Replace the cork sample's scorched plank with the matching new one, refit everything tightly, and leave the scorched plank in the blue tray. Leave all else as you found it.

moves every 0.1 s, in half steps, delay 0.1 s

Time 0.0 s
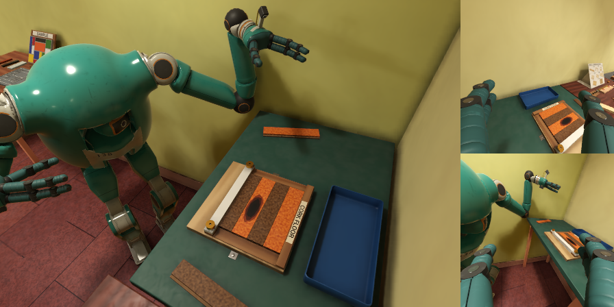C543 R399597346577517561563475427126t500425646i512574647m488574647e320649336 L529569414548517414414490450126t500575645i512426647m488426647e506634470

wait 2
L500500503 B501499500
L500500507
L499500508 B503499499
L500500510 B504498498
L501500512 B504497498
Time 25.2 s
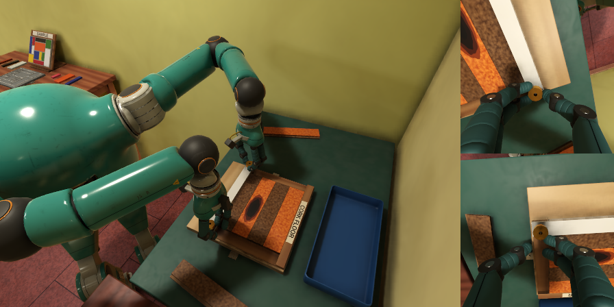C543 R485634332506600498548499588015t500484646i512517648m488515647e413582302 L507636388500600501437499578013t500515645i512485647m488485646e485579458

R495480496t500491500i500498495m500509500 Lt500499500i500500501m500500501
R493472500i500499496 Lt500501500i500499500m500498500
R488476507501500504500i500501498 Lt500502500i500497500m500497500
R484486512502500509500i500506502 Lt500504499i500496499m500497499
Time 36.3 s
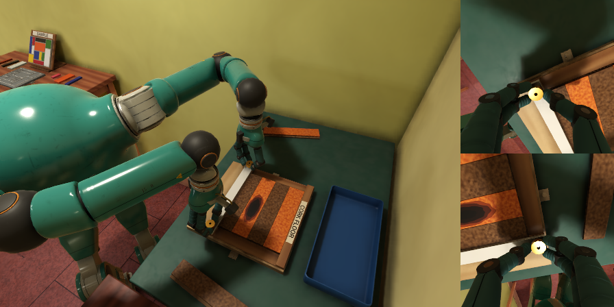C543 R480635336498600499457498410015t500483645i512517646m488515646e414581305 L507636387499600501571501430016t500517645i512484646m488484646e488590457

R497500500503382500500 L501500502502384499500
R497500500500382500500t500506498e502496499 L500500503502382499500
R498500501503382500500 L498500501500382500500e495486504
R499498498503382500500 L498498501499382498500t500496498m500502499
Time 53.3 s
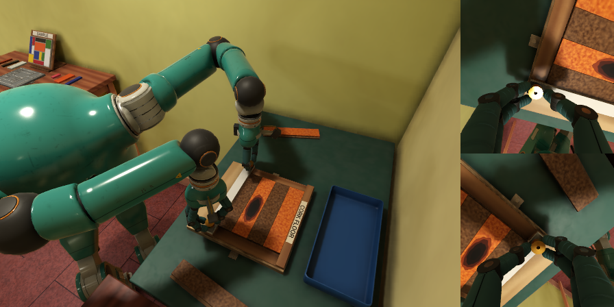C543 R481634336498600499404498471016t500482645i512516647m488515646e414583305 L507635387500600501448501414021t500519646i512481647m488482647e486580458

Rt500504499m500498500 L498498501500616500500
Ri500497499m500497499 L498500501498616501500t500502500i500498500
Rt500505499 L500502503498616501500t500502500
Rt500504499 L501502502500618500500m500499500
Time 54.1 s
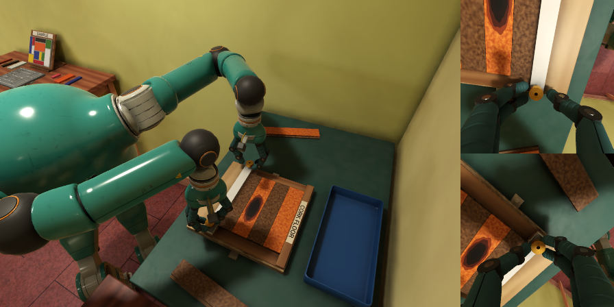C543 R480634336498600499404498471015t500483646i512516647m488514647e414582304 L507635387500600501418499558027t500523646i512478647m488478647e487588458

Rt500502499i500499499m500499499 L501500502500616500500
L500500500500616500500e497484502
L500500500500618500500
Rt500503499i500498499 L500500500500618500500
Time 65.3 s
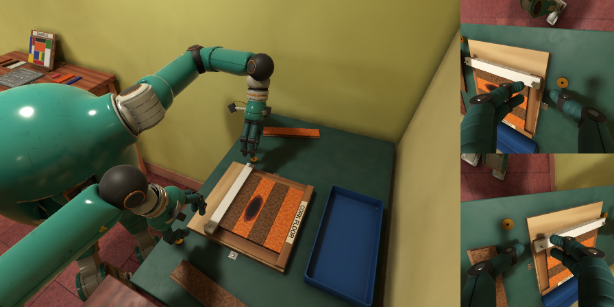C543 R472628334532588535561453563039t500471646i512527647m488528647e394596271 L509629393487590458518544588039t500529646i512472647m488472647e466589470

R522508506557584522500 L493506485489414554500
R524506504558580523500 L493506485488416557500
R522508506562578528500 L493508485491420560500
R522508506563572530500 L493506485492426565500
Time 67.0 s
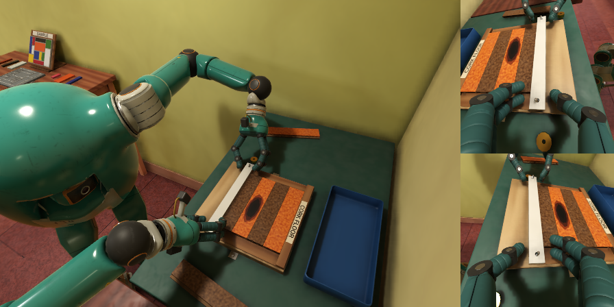C543 R480638337550566556585478452035t500473646i512526647m488526647e386620273 L506639386481571432413520545034t500526646i512475647m488475647e459595473

Rt500502500i500498500m500498500 L500500500500500500500t500497500i500503500m500503500
Rt500501500i500499500m500499500 L500500500501498502500t500498500i500502500m500501500
Rt500506499i500495500m500495500 Lt500493498i500505499m500505499
Rt500503500i500497500m500497500 L500500500500500500500t500497500i500503500m500503500
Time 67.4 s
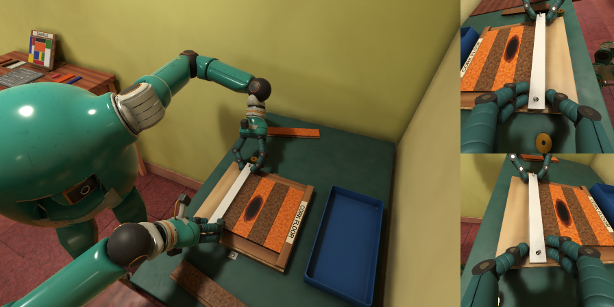C543 R480638337550566556585477452026t500478645i512521647m488521646e386620273 L506639386482571432413520545023t500520646i512480647m488480647e459595473

Rt500501500i500499500m500499500 Lt500498499i500502499
Rt500503499i500498499m500497499 Lt500495498i500504499m500505498
Rt500508497i500495498m500494498 Lt500490496i500506498m500509497
Rt500510497i500493498m500492498 Li500506498
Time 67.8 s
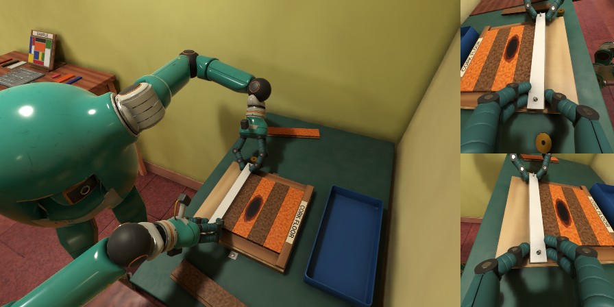C543 R480638337550566556585477452020t500481645i512518646m488520646e386620273 L506639386482571432413520545018t500518645i512484646m488481646e459595473

R500498500t500508497m500492497 L500496500t500491497m500509497
R499486498t500508497i500496499m500490497 L500484500m500510497
R500472497 L500472500499500498500
R502462499499500498500 L500464500i500501500
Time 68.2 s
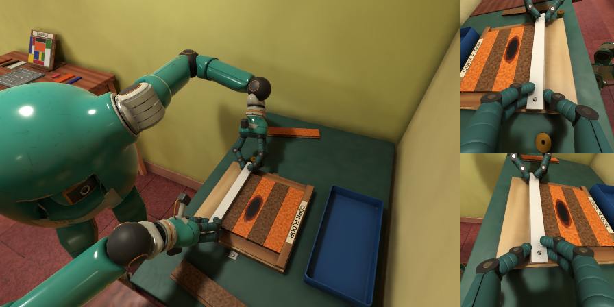C543 R480636337550566556585477452015t500483644i512511644m488520646e386619272 L506637386482571432413521545015t500517644i512489644m488480646e459594473

R503460498i500499500 L503462500499500498500
R514466492500500497500m500489497 L515466493499500498500
R532478483499500496500 L532476483499500498500
R558494468498500497500 L558492468498500497500
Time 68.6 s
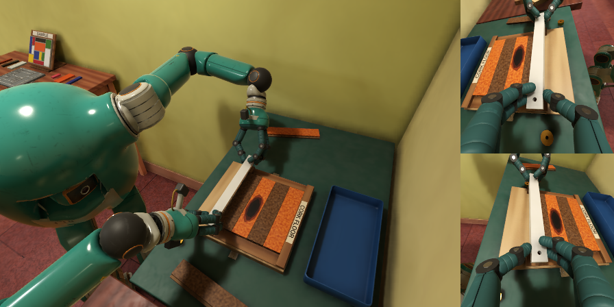C543 R483629335551565556584476452014t500483644i512510644m488520647e389615273 L508630385483571432414522545014t500516644i512490644m488480647e462591472

R580504456498500497500 L581504458498500497500
R591508450498500497500 L592510452498500497500e585498457
R589510452498502497500e551470544 L587510453499498496500
R569518462498502497500e539472541 L566518464499498496500m500512496
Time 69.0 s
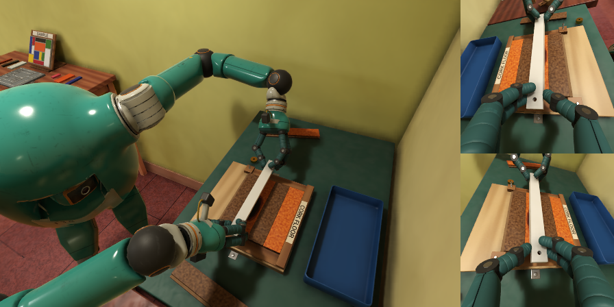C543 R500630326552565556584474453014t500483644i512510644m488520647e400610281 L525631376484570431414524545014t500516644i512490644m488480647e480591463

R544524476 L544526476
R521532489 L521530489499500498500
R508524497t500506498m500491497 L506524498t500494498m500509497
R500514500t500502499m500497499 L498514501t500498499m500503499
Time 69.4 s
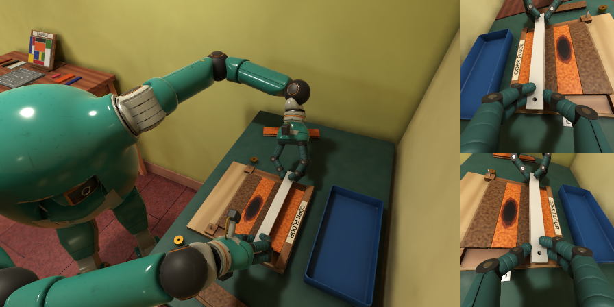C543 R508635322553565555584472453014t500483644i512510644m488520647e403608286 L534636372485570430415526545014t500516644i512490644m488480647e485593460

Rt500499500i500501500m500501500 L498504501t500501500i500499500m500499500
Rt500498500i500502500m500502500 Lt500502500i500498500m500498500
Rt500497500i500504500m500503500 Lt500503500i500496500m500497500
Rt500496500i500505500m500504500 Lt500504500i500495500m500496500
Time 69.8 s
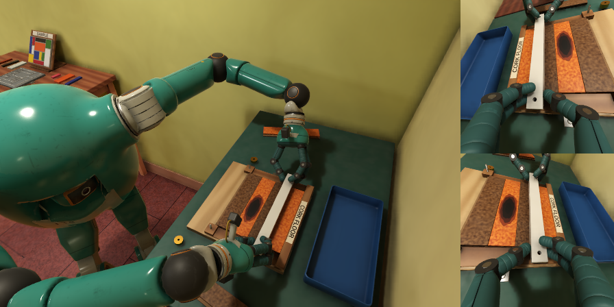C543 R508636322553565555583472452018t500481644i512511644m488522647e403609286 L533637372485570430415526545018t500518645i512489644m488478647e485593460

Rt500492501i500512502m500507500 Lt500509501i500488502m500493500
Rt500492501i500512502m500504500 Li500488502m500496500
Ri500510502 Lt500506501i500490502
Ri500506501 Lt500503500i500494501
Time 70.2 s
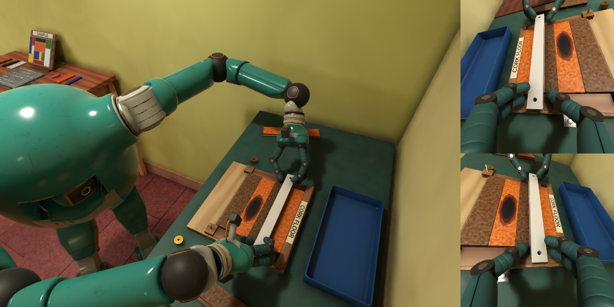C543 R508636322553565555583472452034t500474645i512523646m488527647e403609286 L533637372485570430415526545034t500526645i512477646m488472647e485593460

R500496500 L500496500
R500482500t500499500 L500482500
R496470501503502500500 L496470501500498503500
R485468509506506505500 L485468507500494510500
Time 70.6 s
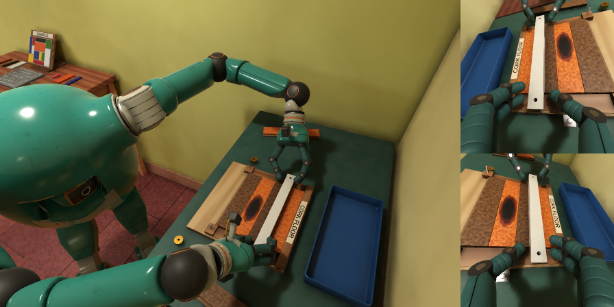C543 R508634322553565555583472452038t500472645i512527646m488527647e403608285 L533635372485570430414526545038t500528645i512473646m488472647e484592460

R468474517514512515500 L467474516500488520500
R440486534526522528500 L439488532502476536500
R423500544534528537500 L421500541504470548500
R421508545528524534500 L421506541504474545500
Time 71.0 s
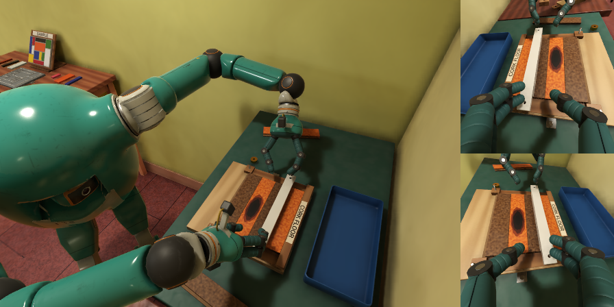C543 R498629327551565557579492439038t500471645i512527646m488527647e396612279 L524630377481568429406508532038t500528645i512473646m488472647e475590466

R437514539521518524500e465526474 L436514534504482532500e444504528
R455516527513508513500 L456518524502492516500e459520519
R474516515 L473516514e471524512
R490510507501500502500
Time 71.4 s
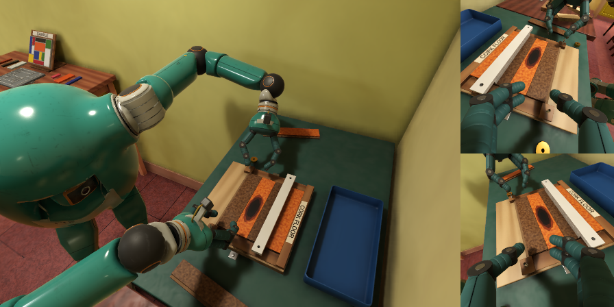C543 R486632334548564560572511431038t500471645i512527646m488527647e390616275 L511633383476565428403488521038t500528645i512473646m488472647e465593471

L498502501500500500500
R500496500
hold
R502502499 L502504499
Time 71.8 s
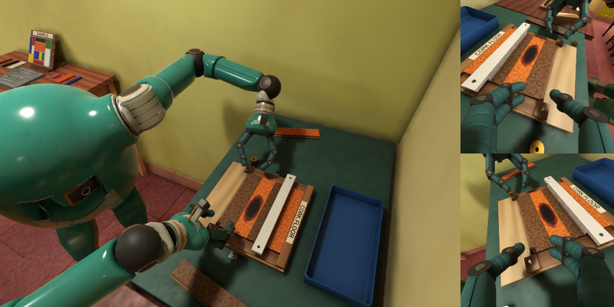C543 R485633335547564560572512431038t500471645i512527646m488527647e390617274 L510634383476565428403488521038t500528645i512473646m488472647e465593471

R505512496 L503514498500500503500
R507518500500498500500 L504520495
R508512507 L498512491
R507504515 L493504488
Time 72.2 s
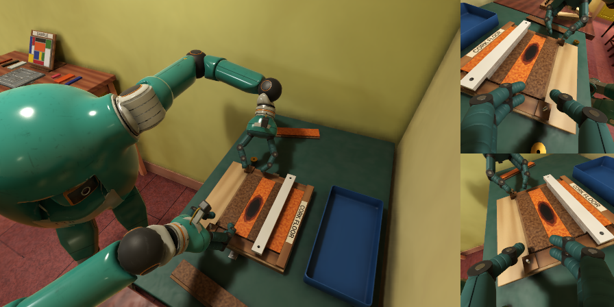C543 R486635335547564560572512432038t500471645i512527646m488527647e391618276 L510636383476564427403487521038t500528645i512473646m488472647e466594470

R501504517 L487506490
R497508515 L485508494
R495506509 L487504500
R490504510 L487504503
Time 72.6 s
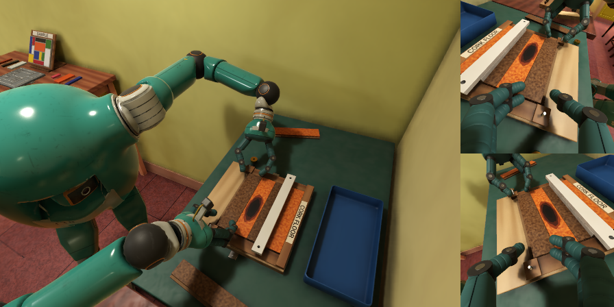C543 R487636338547564560572511431039t500471645i512527646m488529647e391618276 L508637381476564427403488521039t500528645i512473646m488470647e464595471

R484504512 L479504506m500503500
R478504514 L475504510
R483504513m500496499 L479504509m500505499
R489502509 L488502504m500506499
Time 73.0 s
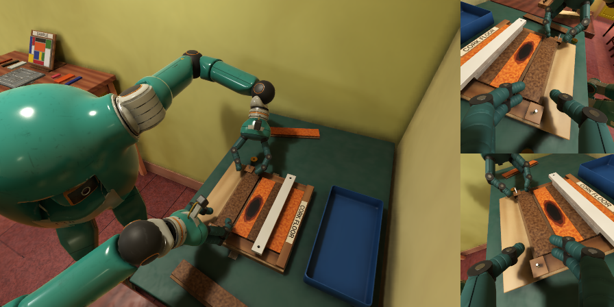C543 R483636339548564560572511431040t500471645i512527646m488530647e389620275 L505637383477564427403488520040t500528645i512473646m488469647e460595472

R492498499m500496499 L496498505m500506500
R495494491m500496500 L506494508m500505500
R505496481m500499500 L518496507m500501500
R514500476m500501500 L526500500m500498500
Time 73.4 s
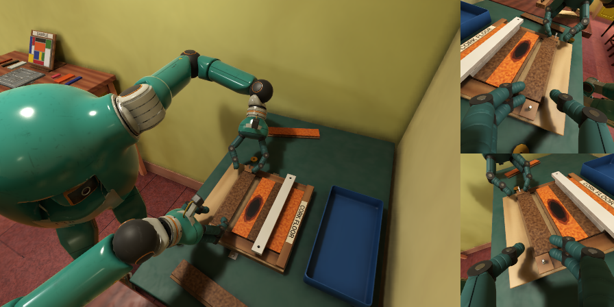C543 R482635339547564560572511432038t500471645i512527646m488526646e389619274 L505636384476564427403487521037t500528645i512473646m488475646e461595472

R518500481 L524502494
R517500489 L517500492
L509498495
hold
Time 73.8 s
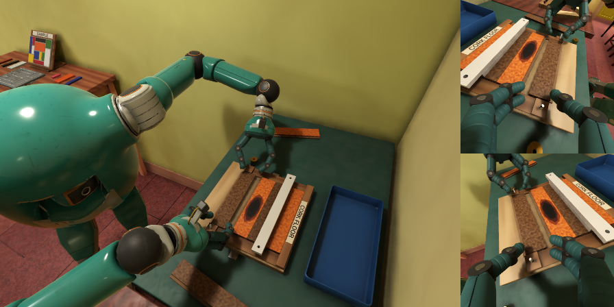C543 R485635335547564561572512432038t500471645i512527646m488527646e390619275 L509637383475564427403487521038t500528645i512473646m488473646e465595471

L500500500
hold
hold
R502500503501502502500 L493502498
R505502509 L488502491
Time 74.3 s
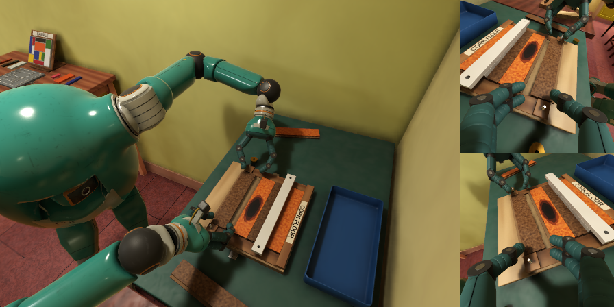C543 R486635335547564560572512431038t500471645i512527646m488527646e390619275 L509637383476564427403487521038t500528645i512473646m488473646e464595471

R510502520 L487502483e502492499
R514502527e517494515 L485502474
R516504531 L482504471
R515502529 L485506474
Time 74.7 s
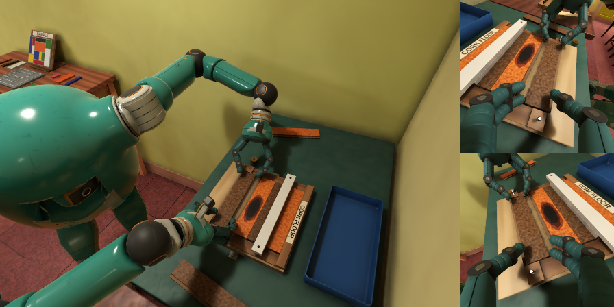C543 R489636342547564561572512431038t500471645i512527646m488527646e393618278 L505637377476564427403487521038t500528645i512473646m488473646e465593471

R505508519 L489506483
R493502513 L491502495
R478500514 L480500507
R469500516 L472500516
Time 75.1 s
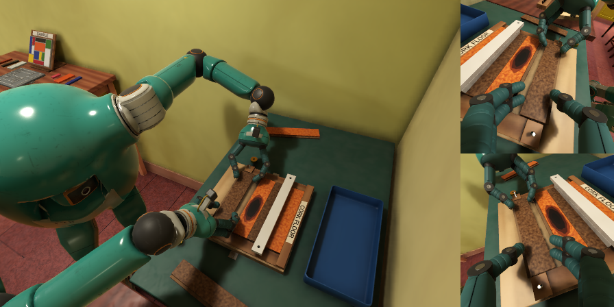C543 R487637345547564560572512431038t500471645i512527646m488527646e394619279 L503638377476564427403487521038t500528645i512473646m488473646e464593471

R468500517m500500501 L469500519
R469500516 L469500516
R480500510 L479500511
hold
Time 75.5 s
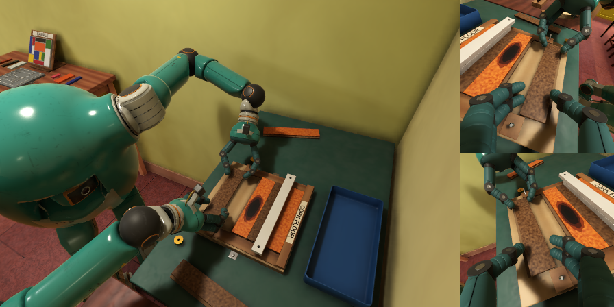C543 R481636348547564560571512431039t500471645i512527646m488528647e391621277 L497638380476564427403488521038t500528645i512473646m488473646e457593473

R506500498 L506500498
R513498490 L515496493
R512492483 L523492497
R509488473 L528488506
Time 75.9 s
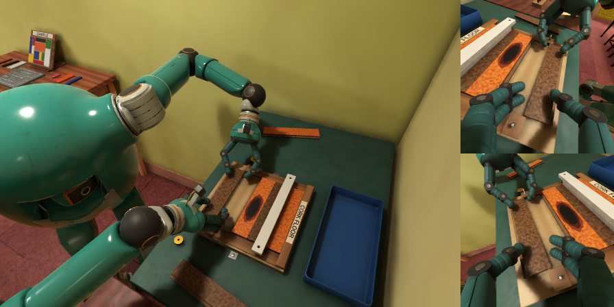C543 R483636346547564560572512431038t500471645i512527646m488527647e391620277 L499637379476564427403487521038t500528645i512473646m488473646e460593473

R503486462 L532488518
R503492455 L540492522
R513500455 L545498513
R527504459 L547504499
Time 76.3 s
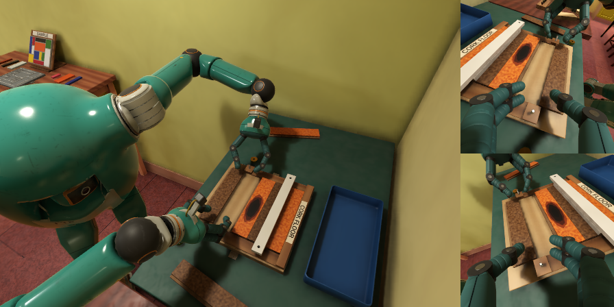C543 R484634337547564560571512431038t500471645i512527646m488527647e390619275 L508635383476564427403487521038t500528645i512473646m488473646e463594471

R535506470 L543506487
R535506483 L534506482
R524502499 L515504481
R511502511 L496502485
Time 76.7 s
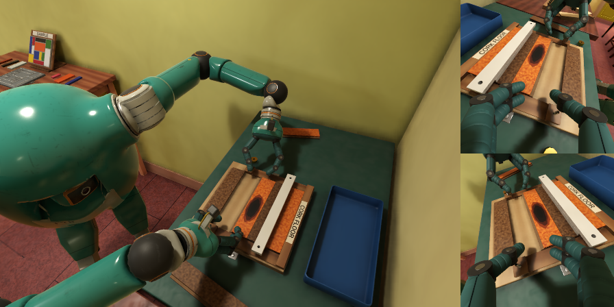C543 R491635333547564561572513432038t500471645i512527646m488527647e394617278 L515637380475564428403487521038t500528645i512473646m488473646e471595468

R501506514 L485504491
R495508516e498502497 L484508495
R494504512 L489506499
R491504512m500499500 L487506503m500501501
